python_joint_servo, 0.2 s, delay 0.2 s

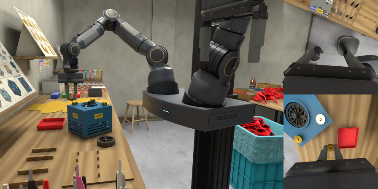R joints 34 40 34 97 -51 57 -50, 482 -291 143, 1 0 -100, 97 -24 1, 22. L joints 4 -6 -25 102 -21 75 -24, 299 438 343, 0 0 -100, 0 -100 0, 110. Torso joints 582. Base. Camera 654 744 337, -46 -87 -17, -88 47 2
right.servo_j([0.587, 0.701, 0.589, 1.698, -0.895, 0.998, -0.878])
right.gripper.move(0.022)
left.servo_j([0.064, -0.109, -0.429, 1.783, -0.366, 1.303, -0.424])
left.gripper.move(0.110)
torso.move(0.582)
base.move(0.000, 0.000, 0.000)

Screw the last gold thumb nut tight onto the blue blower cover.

right.servo_j([0.533, 0.686, 0.694, 1.748, -0.914, 1.074, -1.042])
right.gripper.move(0.010)
left.servo_j([0.065, -0.108, -0.429, 1.784, -0.365, 1.301, -0.425])
